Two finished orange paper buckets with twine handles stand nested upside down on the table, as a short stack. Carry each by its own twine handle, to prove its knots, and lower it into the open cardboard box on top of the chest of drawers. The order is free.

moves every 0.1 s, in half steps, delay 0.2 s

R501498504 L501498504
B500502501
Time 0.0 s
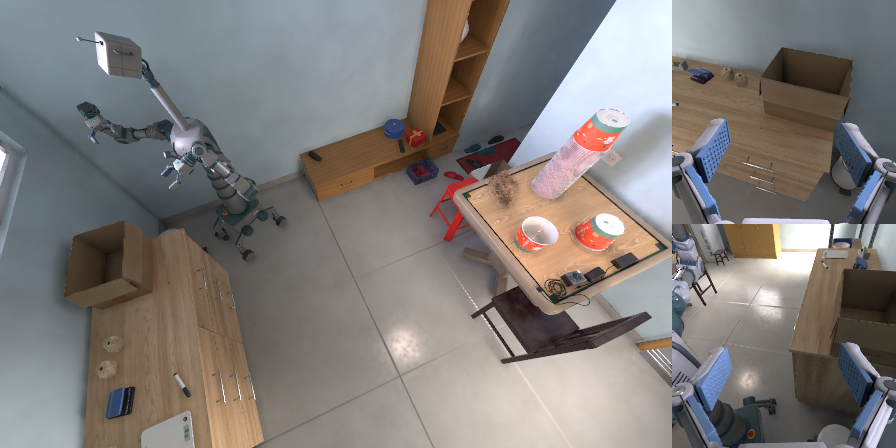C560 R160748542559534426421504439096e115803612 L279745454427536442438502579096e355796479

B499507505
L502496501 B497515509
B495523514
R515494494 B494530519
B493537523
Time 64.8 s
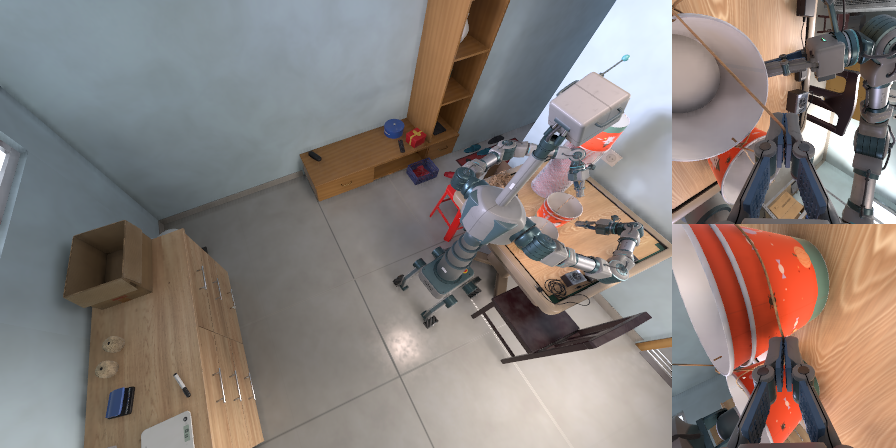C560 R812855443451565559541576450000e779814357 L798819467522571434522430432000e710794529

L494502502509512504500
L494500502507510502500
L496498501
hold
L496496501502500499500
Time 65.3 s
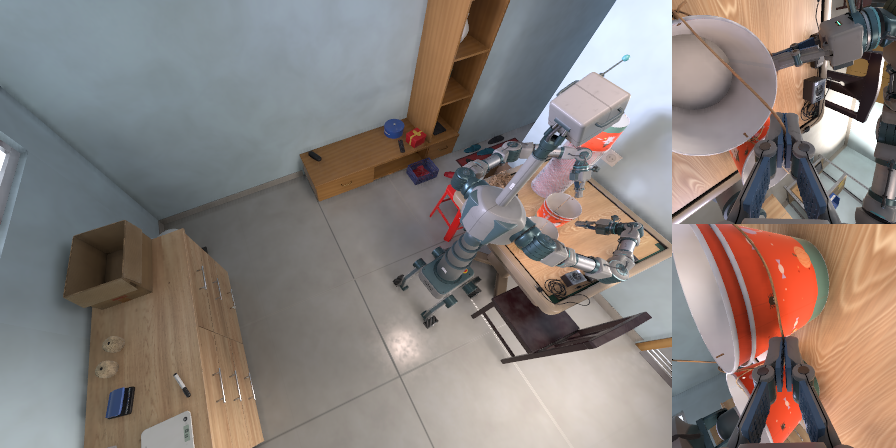C560 R812855443451565559541576450000e779814357 L798821467514576437516435425000e713792524

hold
hold
R496492501500498500500 L496494499
R498488499502498501500 L496488499
R498482499502498501500 L496482499
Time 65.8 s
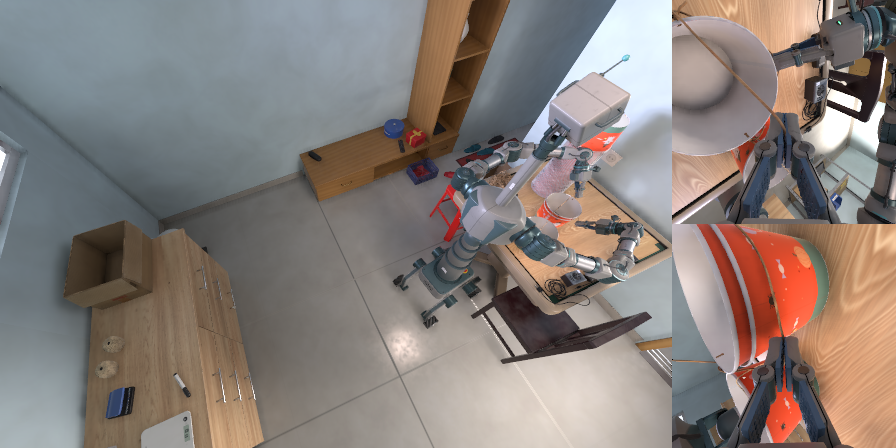C560 R812855443451564559541576451000e779814357 L798821467514577437516436425000e713792524

R495478497502498501500 L496480499
R495474497502496501500 L494478500
R495476497502496501500 L494478502
R496480499 L496480501
R496486499501498502500 L496486499501500502500
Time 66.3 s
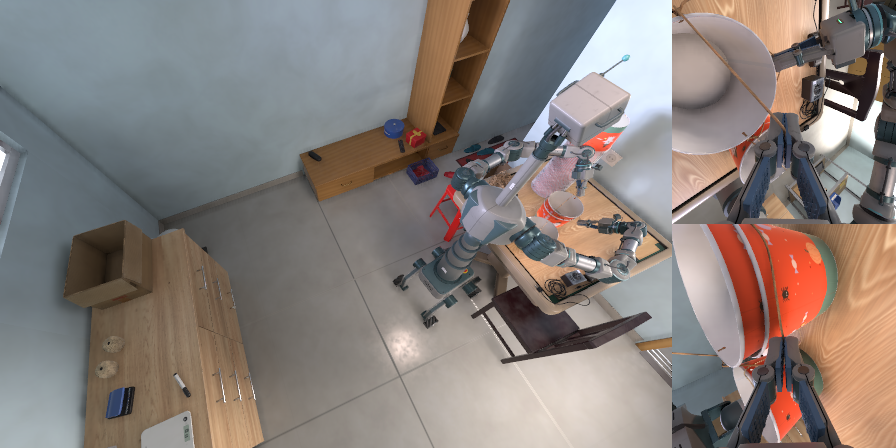C560 R812850442448562559542578454000e780813357 L797816467514577437516436425000e714789524

R498490499
L496496501500500500500
hold
hold
hold
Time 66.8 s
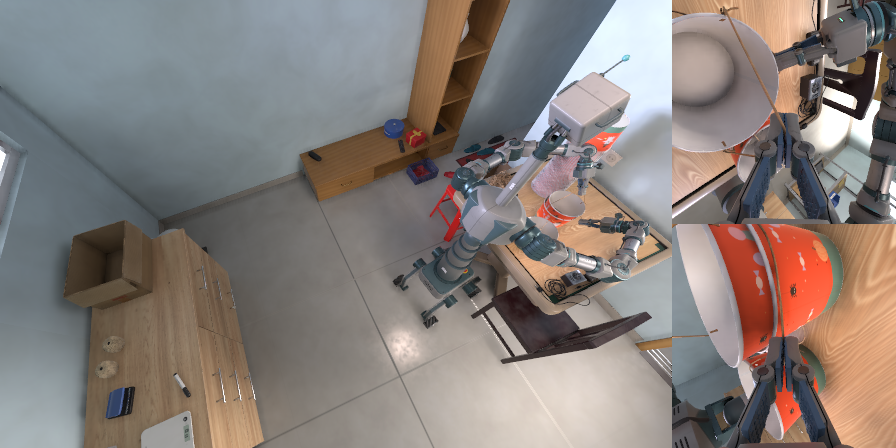C560 R812848442447562559541579454000e780812358 L797815467513577437516436425000e714788523

hold
R495496503
hold
R495496503
hold
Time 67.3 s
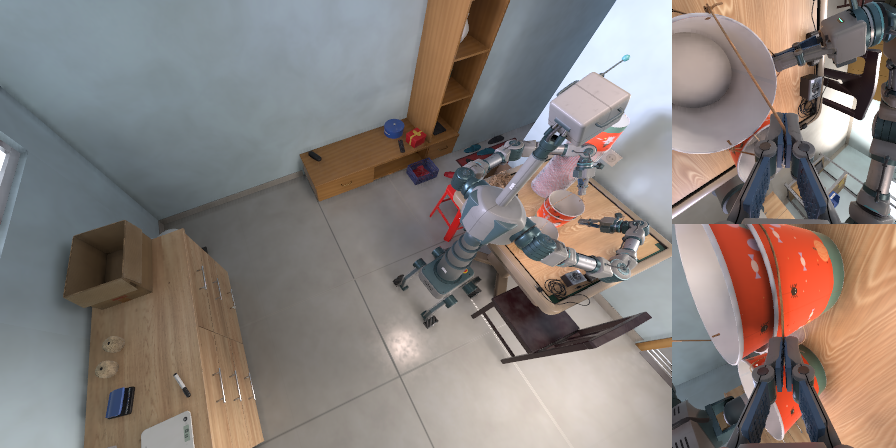C560 R812848443447562559541579454000e780812358 L797815467513577437516436425000e714788523

hold
hold
hold
hold
hold
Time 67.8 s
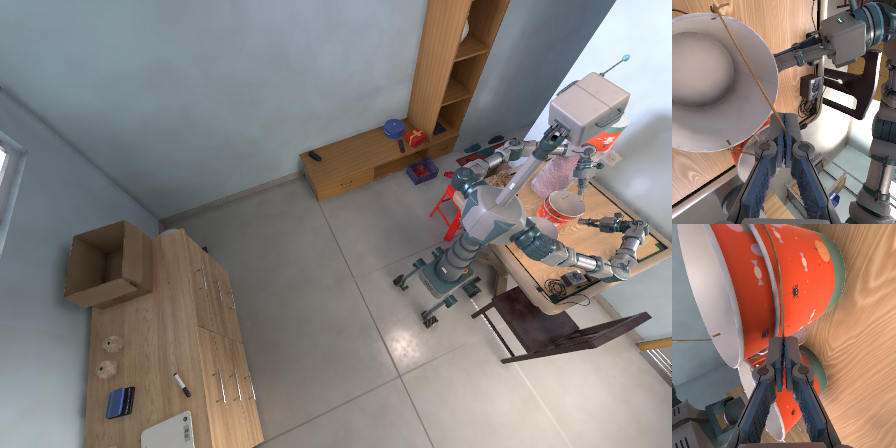C560 R812848443447562559541579454000e780812358 L797815467513577437516436425000e714788523

hold
hold
hold
hold
hold
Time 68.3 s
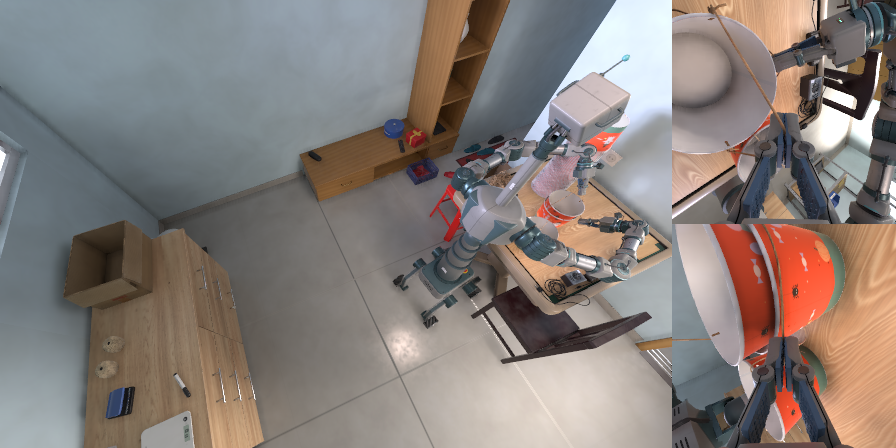C560 R812848443447562559541579454000e780812358 L797815467513577437516436425000e714788523

hold
hold
hold
hold
hold
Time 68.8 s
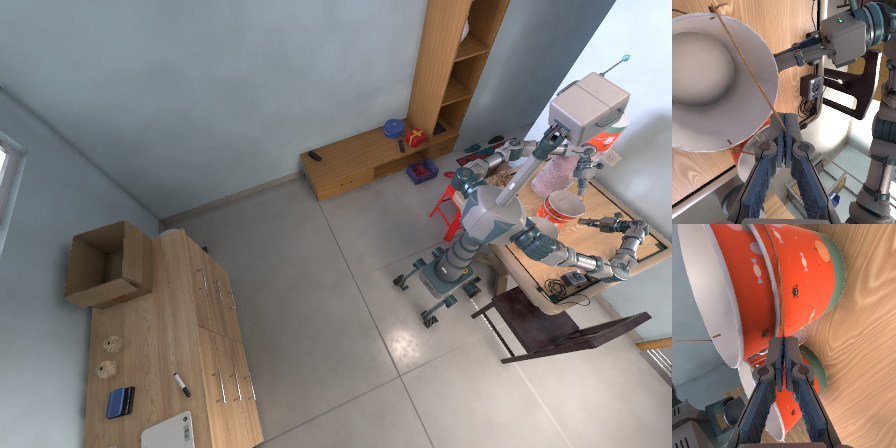C560 R812848443447562559541579454000e780812358 L797815467513577437516436425000e714788523

hold
hold
hold
hold
hold
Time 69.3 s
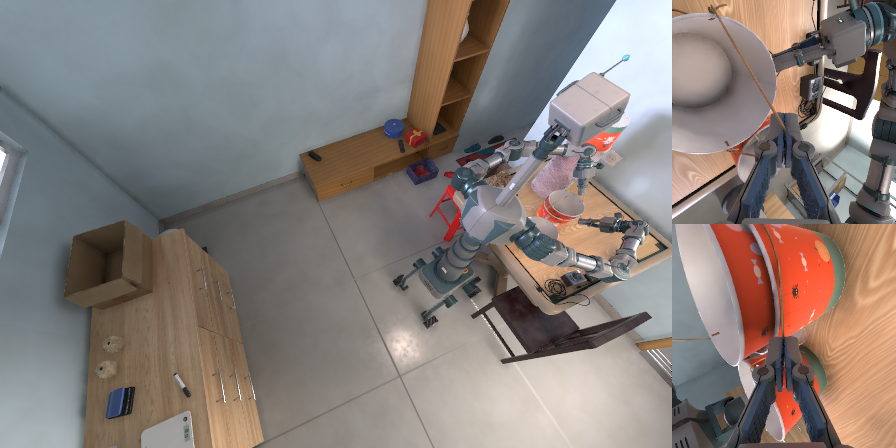C560 R812848443447562559541579454000e780812358 L797815467513577437516436425000e714788523

hold
hold
hold
hold
hold
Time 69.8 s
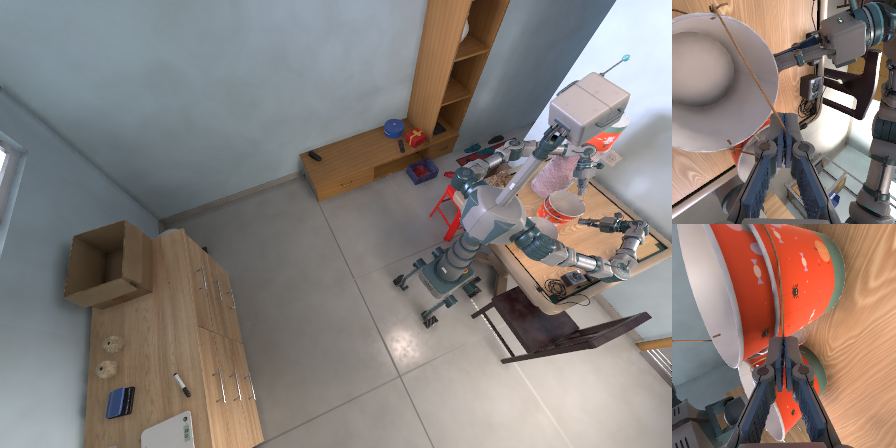C560 R812848443447562559541579454000e780812358 L797815467513577437516436425000e714788523

hold
hold
hold
hold
hold
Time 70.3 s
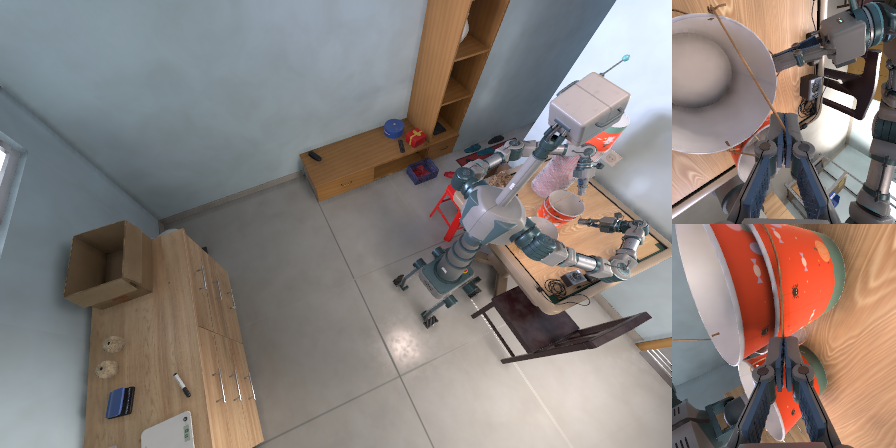C560 R812848443447562559541579454000e780812358 L797815467513577437516436425000e714788523

hold
hold
hold
hold
hold
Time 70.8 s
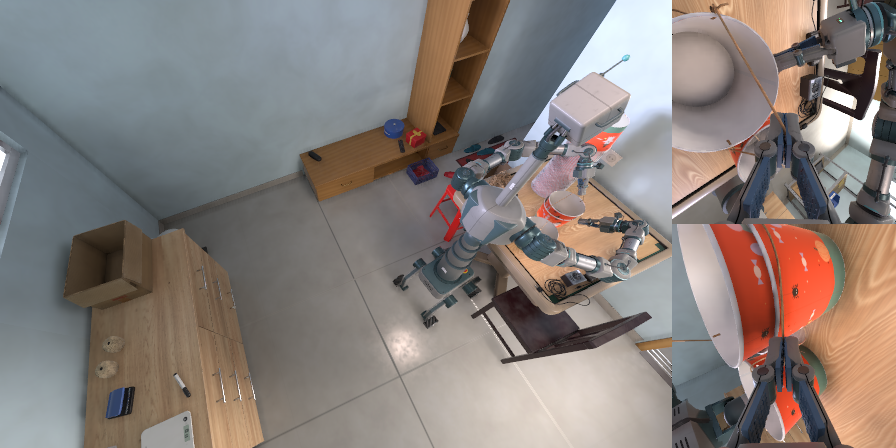C560 R812848443447562559541579454000e780812358 L797815467513577437516436425000e714788523

hold
hold
hold
hold
hold
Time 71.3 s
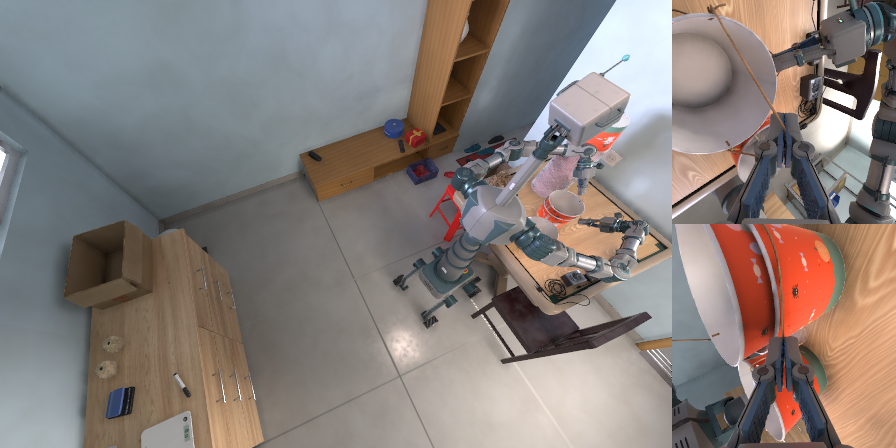C560 R812848443447562559541579454000e780812358 L797815467513577437516436425000e714788523

hold
hold
hold
hold
L496490499499498498500
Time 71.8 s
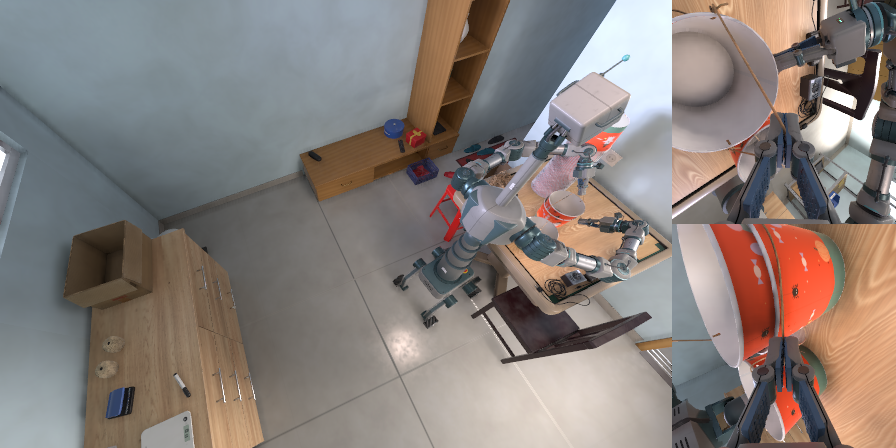C560 R812848443447562559541579454000e780812358 L797815467513577437516436425000e714788523

L496482499498496499500
L496468501498494499500
L496458501498490499500
L496446501495486497500
L498432501493484498500
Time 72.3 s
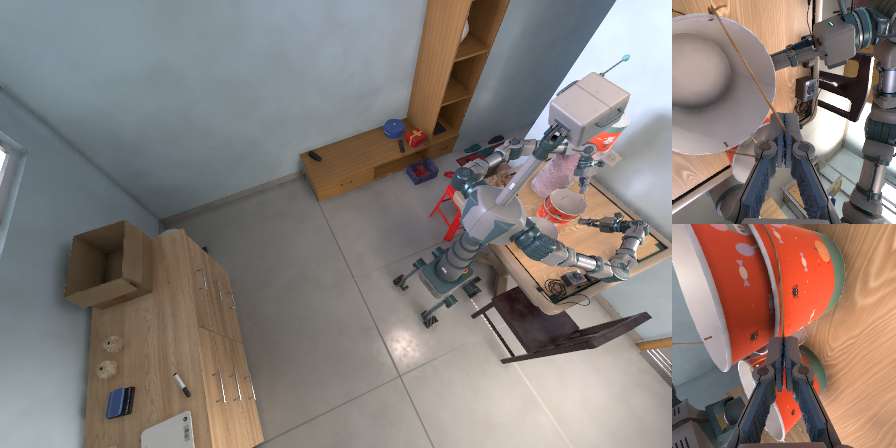C560 R812848443447562559541579454000e780812358 L798809467517576437519435427000e713786525

L498420501491480496500
L498412501491478496500
L493408504491476496500
L488406509490476494500
L478412518492476494500
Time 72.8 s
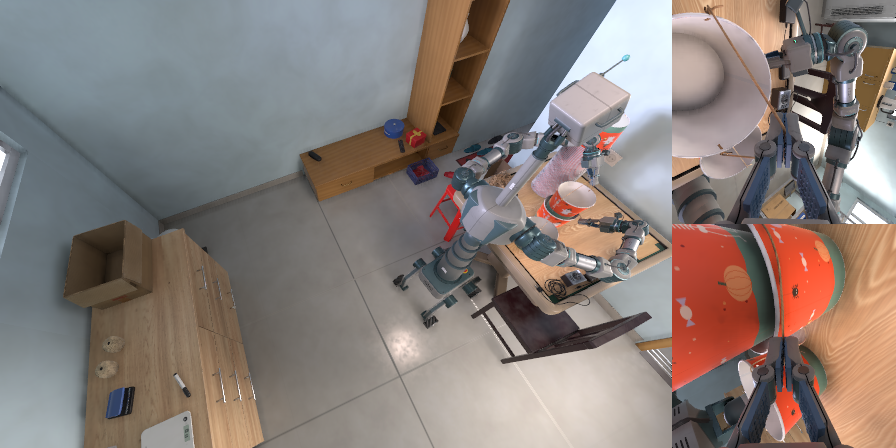C560 R812848443447561559541579454000e780812358 L798789467531571436531429436000e709777528

R496494501 L470420527492476494500
R499490502499502498500 L459426538490474494500
R501484504498504499500 L448434545490474494500
R500476506498506499500 L438440554492474494500
R499468511497508497500 L432444562492474494500
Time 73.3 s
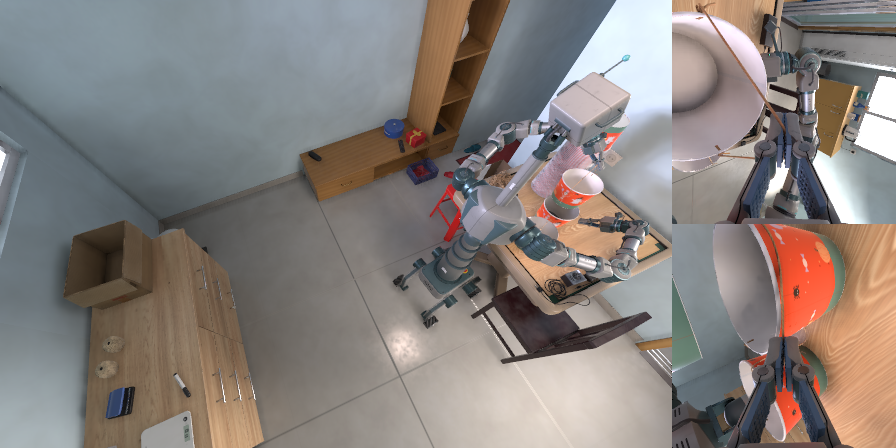C560 R812846443449562559541578453000e780812358 L788767477551563442541423452000e697768539

R496460518497510495500 L431448566492476494500
R492452525495510497500 L433452568494478493500
R490446532495510497500 L440456568495480495500
R485442537497512497500 L448460568495480495500
R479440543497512497500 L456460566497482495500
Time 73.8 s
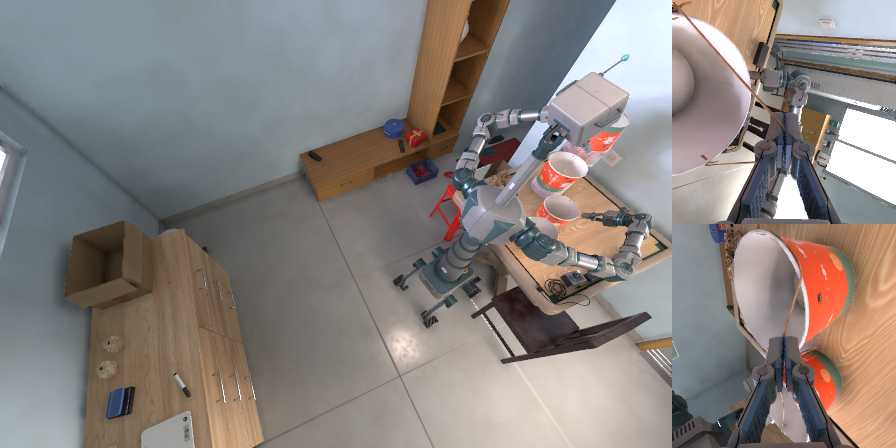C560 R811837448455566561539575447000e781807357 L773756493566557451545418465000e676765553

R473440547498512499500 L461462564497484497500
R470442550499512498500 L468464567497486497500
R469442548502510499500 L473466567497486497500e463494510
R470442541502512499500 L476466565499486498500
R472438535502512501500 L477468560499486498500
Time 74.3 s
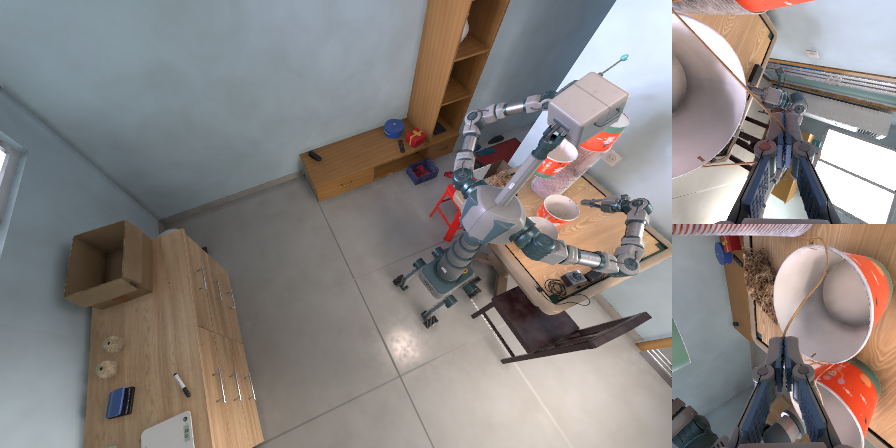C560 R805822461463567564534574442000e782801360 L764747511575553460546415475000e663764558

R476430527505512503500e505468511 L479472553499488496500
R481426522505514503500e501468504 L481474546499490496500
R487418514506516500500 L485478537499492498500
R491410506507514502500 L487482528499494498500
R496404501507514502500 L491488519
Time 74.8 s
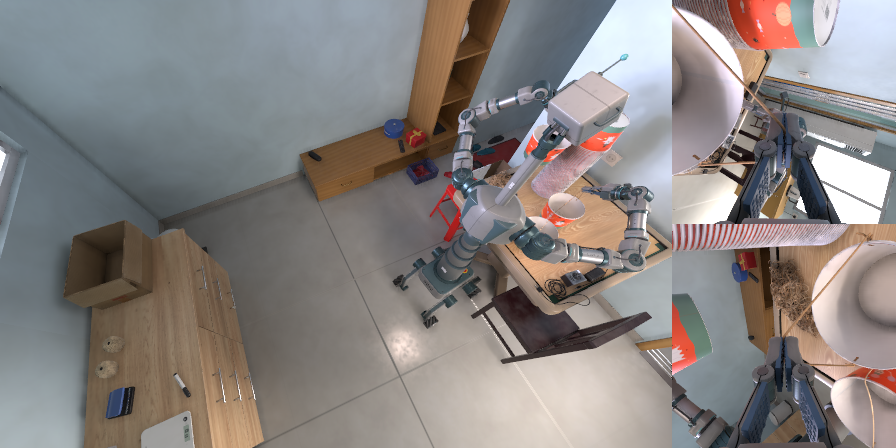C560 R800801468472564571524577441000e783793361 L759739526580550468547414481000e656763559

R498400499507514502500 L495490512500498500500
R497400497507516502500 L497494505500498500500
R497404495507516502500
R496404493508516500500
R497410490508518500500
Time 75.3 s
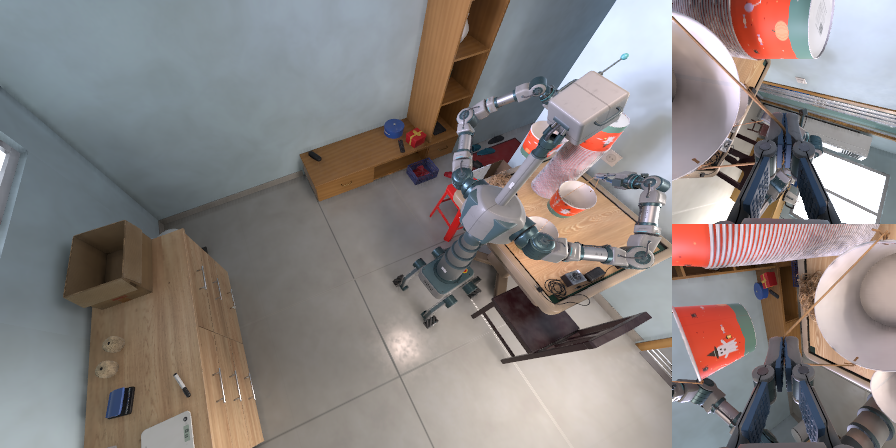C560 R799775468481559578514581443000e782783361 L759738528581550469547413482000e655763559

R497412488507518502500
R494418487507518502500
R493420483506518500500
R493424481504518499500
R493426481504520499500
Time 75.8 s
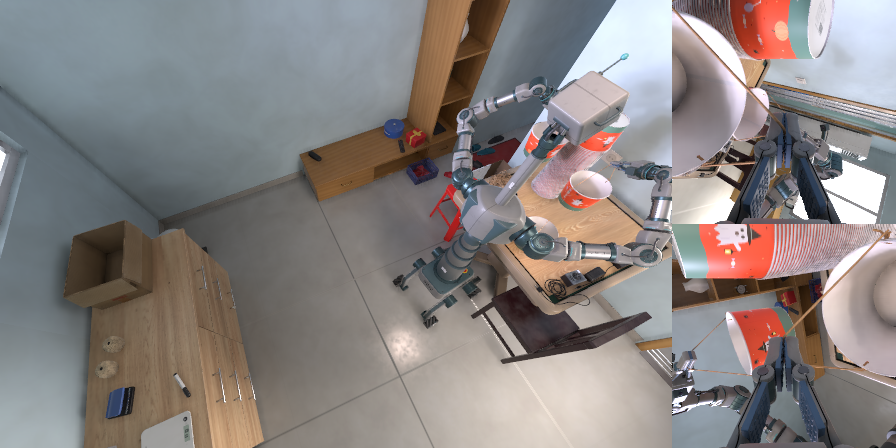C560 R798753464494554584504584446000e780774360 L759738528581550469547413482000e655763559

R493428481506520498500e485460492
R493436483506516500500e486464493
R496444485504514501500e493476504
R497454488502512499500e493478506
R495464491502508499500
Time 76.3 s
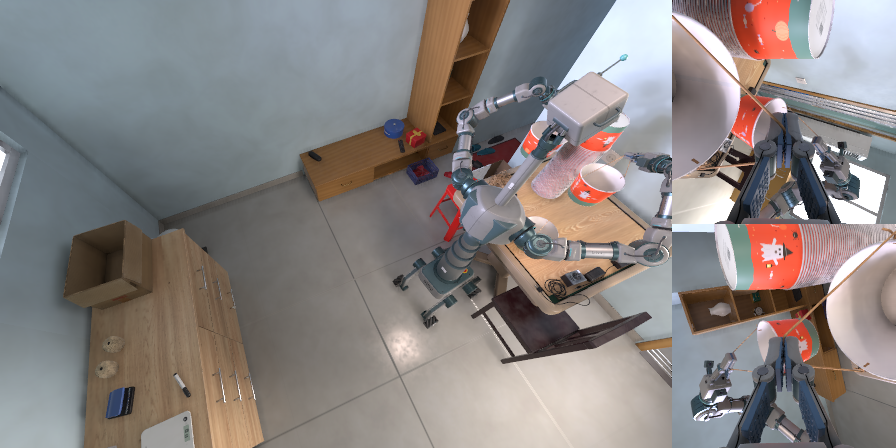C560 R797737460507551586496586449000e777764358 L759738528581550469547413482000e655763559

R496474493502506499500
R497482495502504499500
hold
R497496497
hold
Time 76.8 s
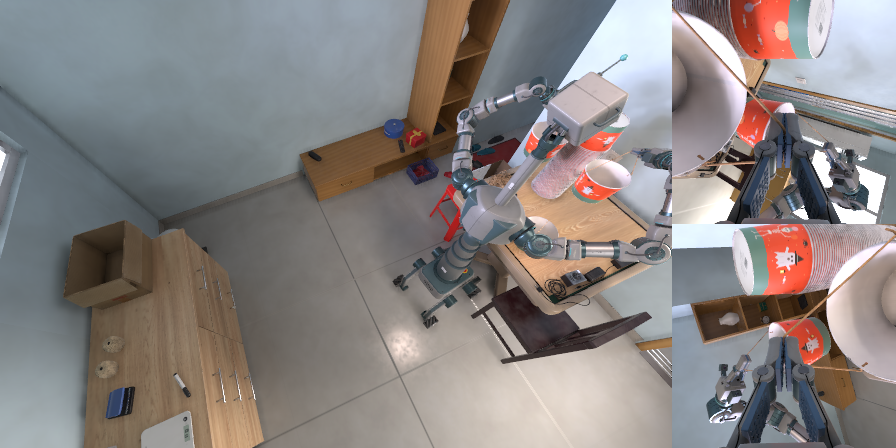C560 R797732459510550586494587450000e776761358 L759738528581550469547413482000e656763559

hold
hold
hold
L499498496
R499498496
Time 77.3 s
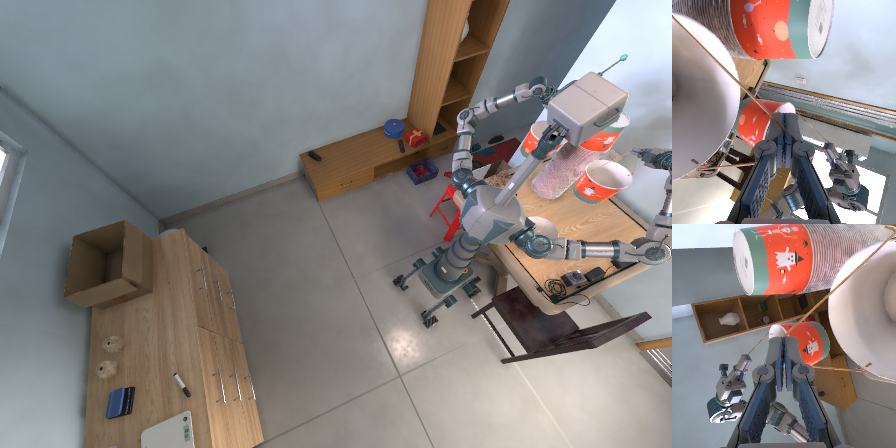C560 R797732459510550586494587450000e776761358 L759738528581550469547413482000e656763559

hold
hold
hold
hold
hold
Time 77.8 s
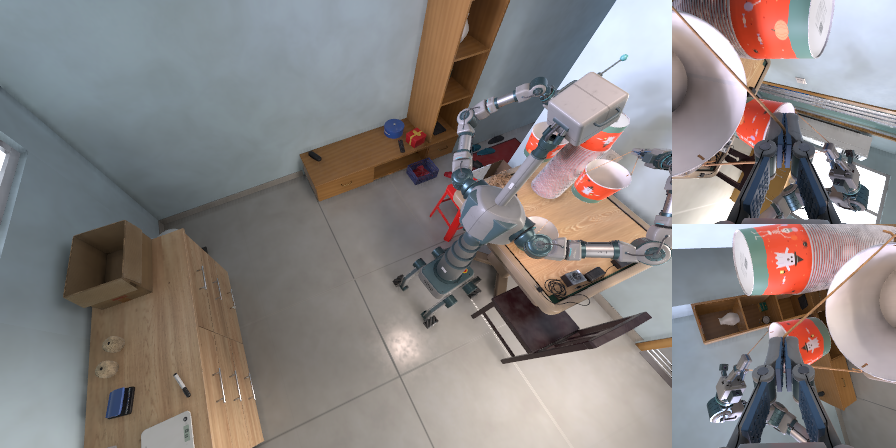C560 R797733459510550586494587450000e776761358 L759738528581550469547413482000e656763559

hold
hold
hold
hold
hold
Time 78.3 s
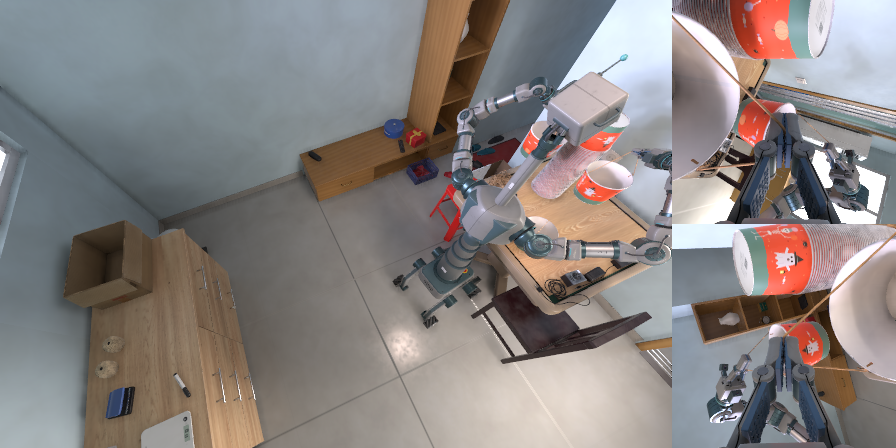C560 R797733459510550586494587450000e776761358 L759738528581550469547413482000e656763559

hold
hold
hold
hold
hold
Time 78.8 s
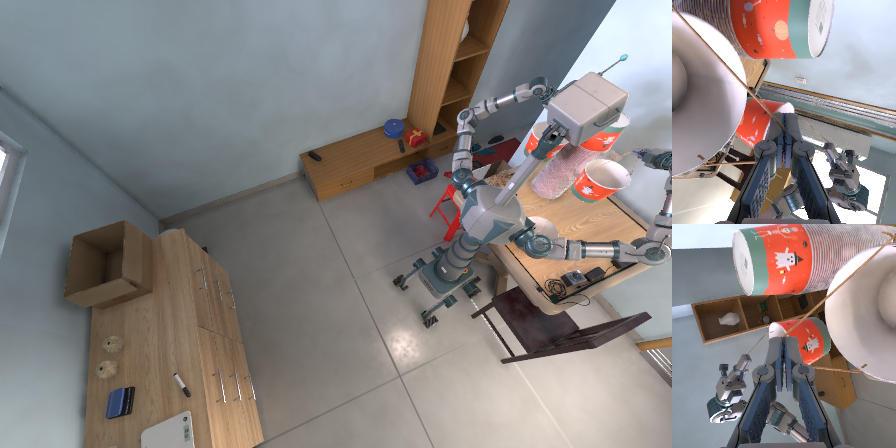C560 R797733459510550586494587450000e776761358 L759738528581550469547413482000e656763559

hold
hold
hold
hold
hold
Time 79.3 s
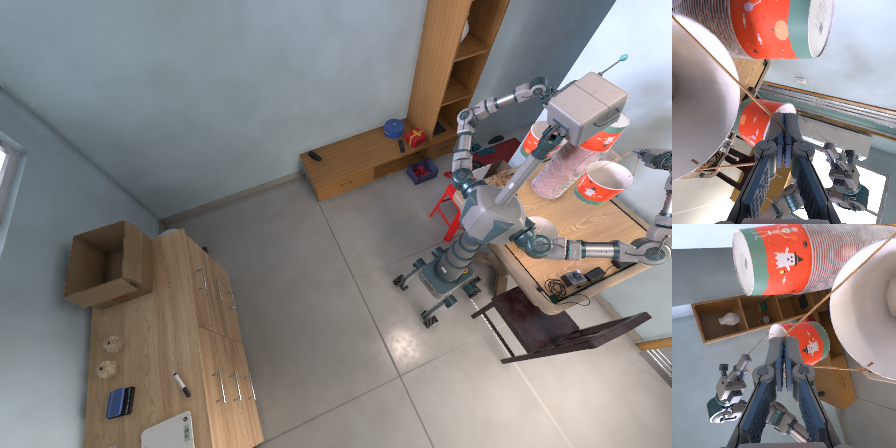C560 R797733459510550586494587450000e776761358 L759738528581550469547413482000e656763559

hold
hold
hold
hold
hold
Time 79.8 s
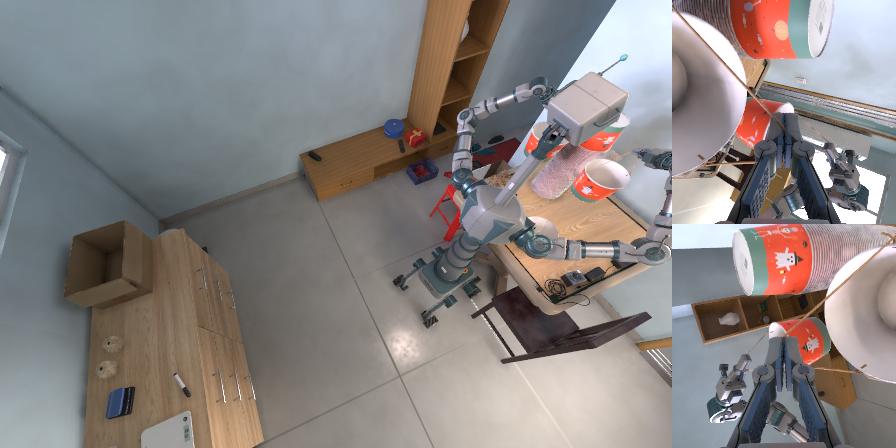C560 R797733459510550586494587450000e776761358 L759738528581550469547413482000e656763559

hold
hold
hold
hold
hold
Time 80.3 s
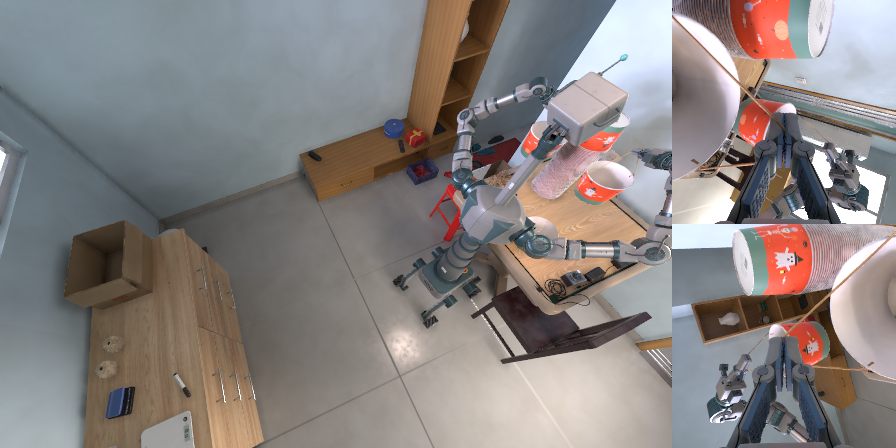C560 R797733459510550586494587450000e776761358 L759738528581550469547413482000e656763559

hold
hold
hold
hold
hold
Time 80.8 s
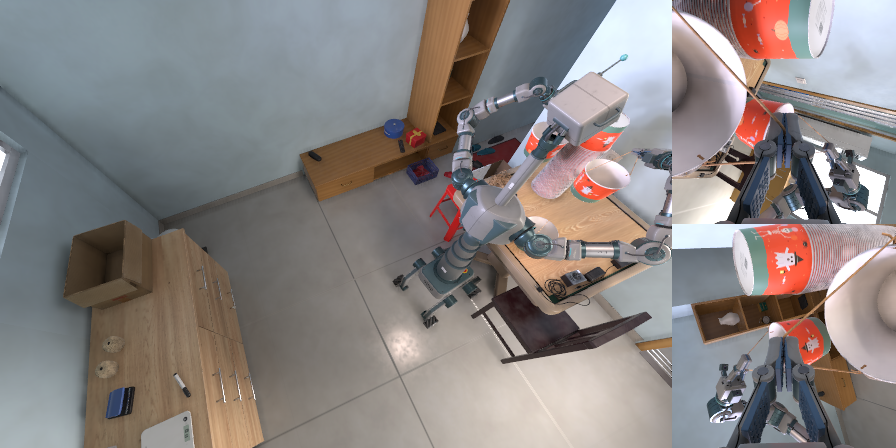C560 R797733459510550586494587450000e776761358 L759738528581550469547413482000e656763559

hold
hold
hold
hold
hold
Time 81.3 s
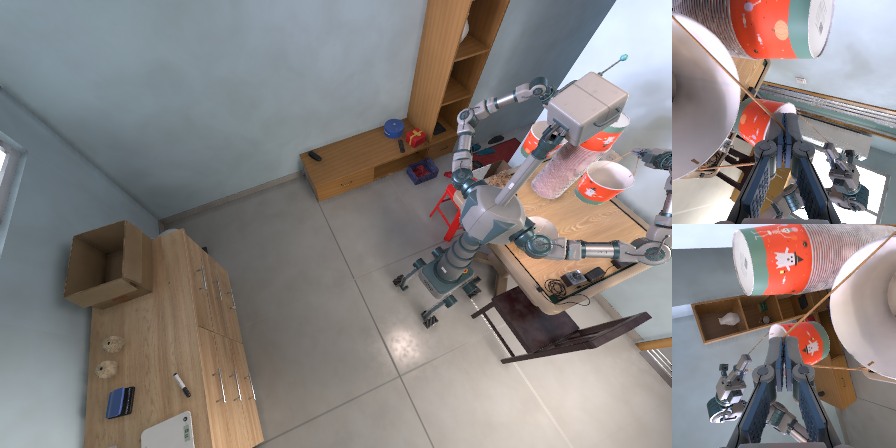C560 R797733459510550586494587450000e776761358 L759738528581550469547413482000e656763559

hold
B498501499
B492503495
B483507490
B474511486
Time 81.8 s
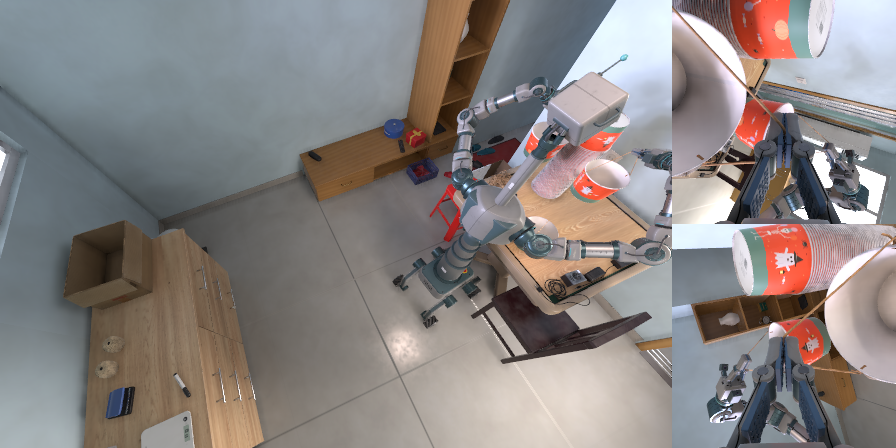C560 R796733457511550586493587450000e774761357 L759739527580550468547414482000e655763559

B466514481
B459517476
B453520473
B448522470
B442524467
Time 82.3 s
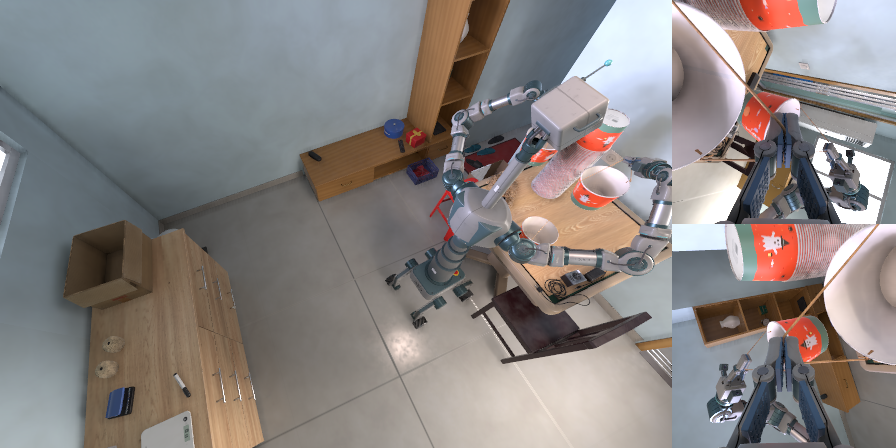C560 R775733443518550585489587451000e748761346 L743738515577550461545413478000e644763557

B439525465
B437527463
B436528462
R499498504 B434528462
B436527463
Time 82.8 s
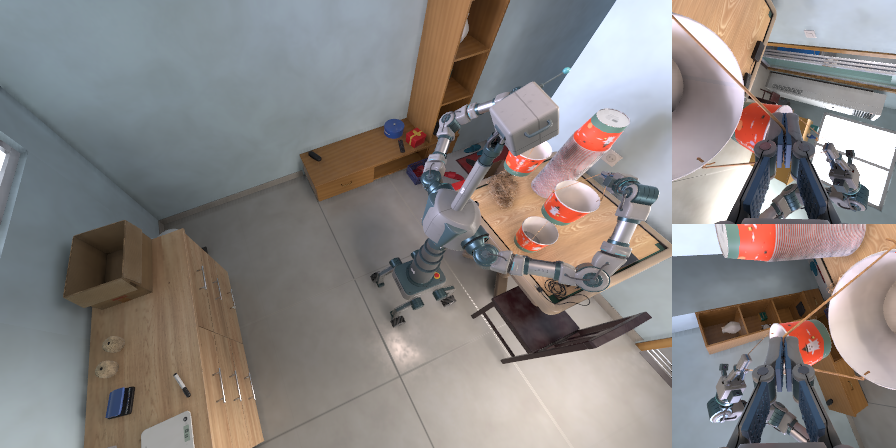C560 R744733425528550582484587453000e701761332 L721738501572550452542413472000e627763554

B438527464
B442525466
B445523468
B450520472
B458517476
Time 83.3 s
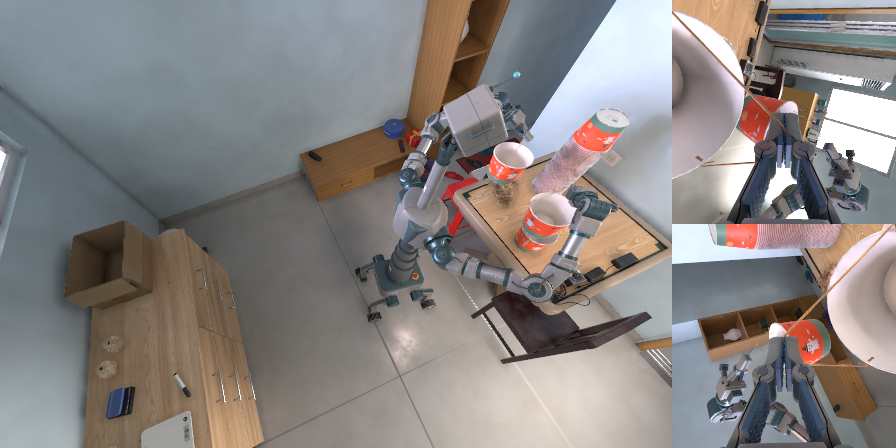C560 R704733411540550577477587456000e653761324 L693738489565550442537413467000e609763554

B465515479
B472512483
B479508488
B488504494
B496501497
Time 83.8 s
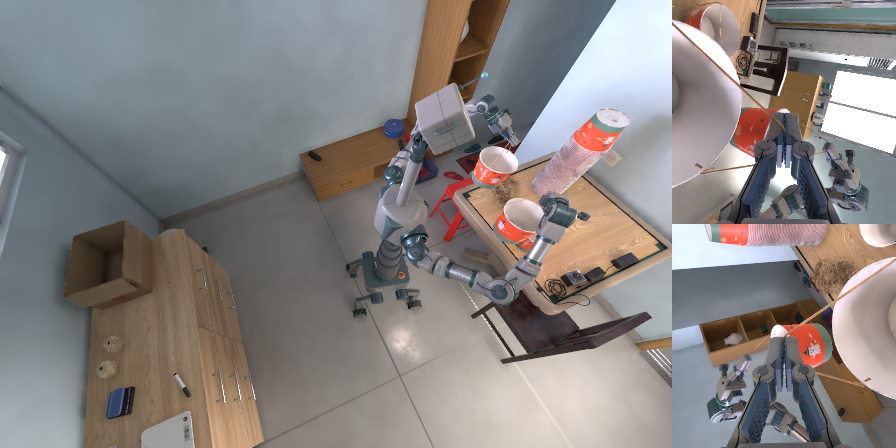C560 R686732406545550574474587457000e627761322 L679738485561550438535413465000e599763555

B499499497
B497497493
B495494489
B493492485
B491490480
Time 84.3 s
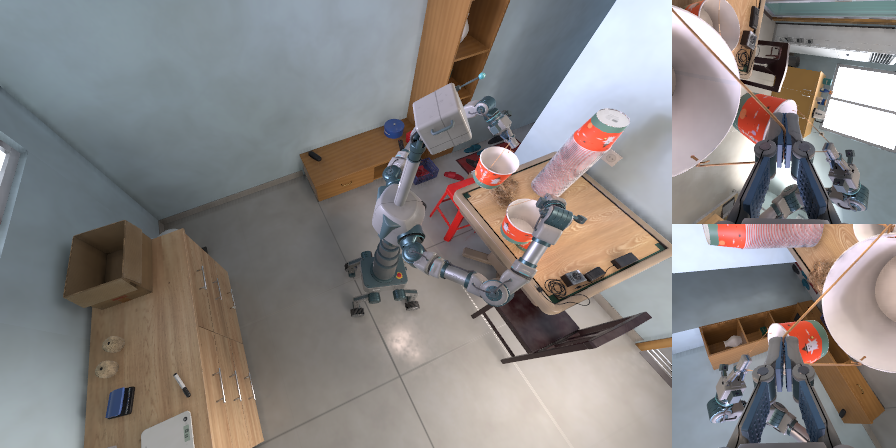C560 R684733401546550573473587458000e622761319 L680739480559550437534413464000e600763552

B489488475
B487486472
B484484468
B482482463
B480480459
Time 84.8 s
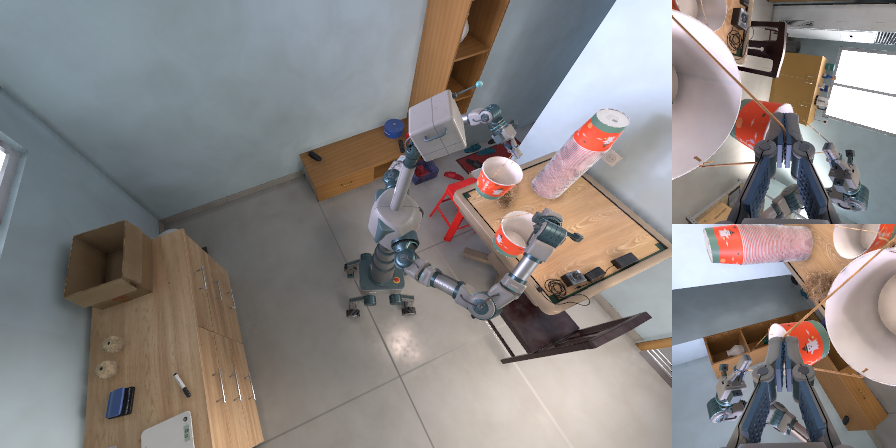C560 R674733379554550568469586461000e605761305 L678739458552550431530413461000e605763540

B479478456
B477477452
B475475448
B473474445
B472472442
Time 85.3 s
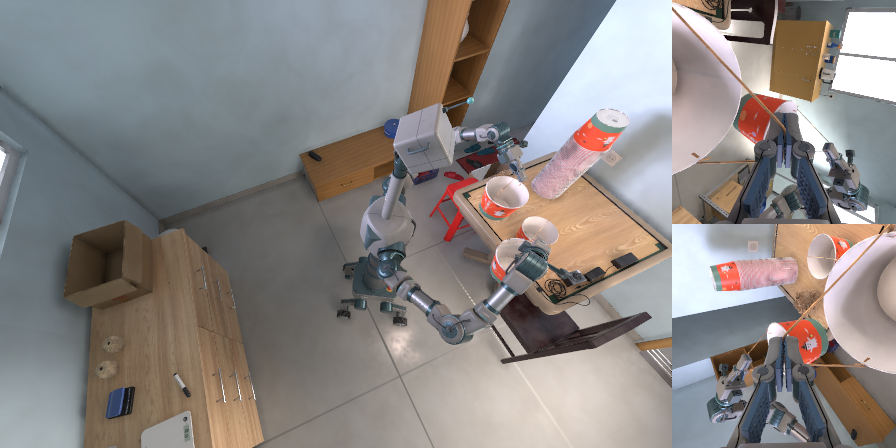C560 R655733348564550558463587466000e572761285 L671739425541550424524413456000e612763516

B470471438
B468469435
B467468433
B466466430
B464465426
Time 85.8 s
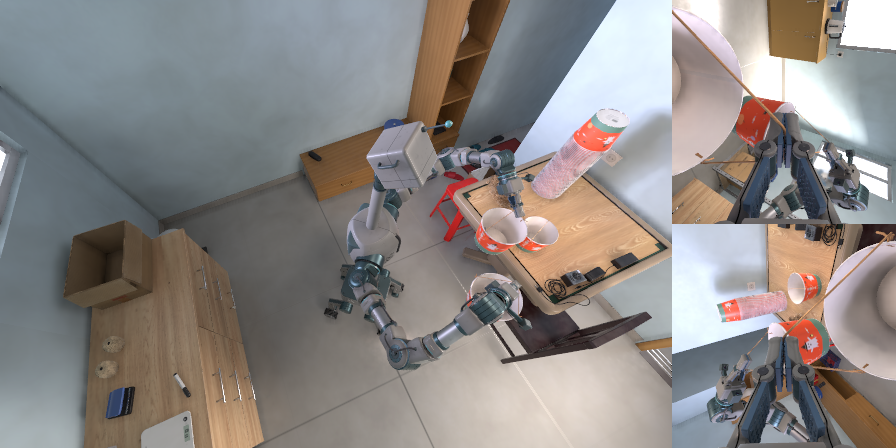C560 R612733305577550540456587477000e522761267 L647738376520550416512413451000e615763483

B463465425
B462464423
B460462420
B460462419
B459462417
